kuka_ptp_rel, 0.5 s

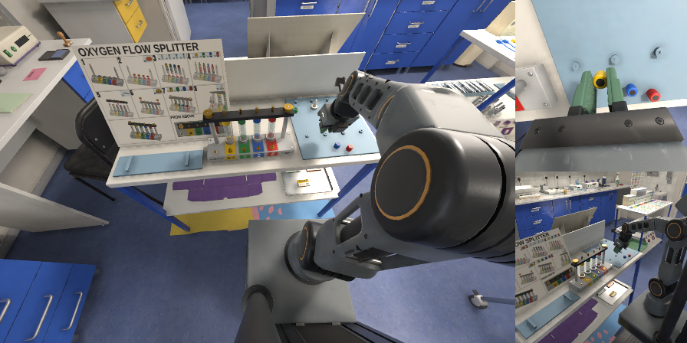R joints 14 -6 121 9 46 -25, 439 -74 73, 34 3 -94, 10 -100 0, 18. Torso joints 302. Base. Camera 8 166 495, 52 -1 -86, -1 -100 0

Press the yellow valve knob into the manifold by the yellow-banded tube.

PTP_REL {A1 -18.52, A2 -12.64, A3 9.41, A4 -8.62, A5 1.78, A6 23.49}
GRIP(0.2)
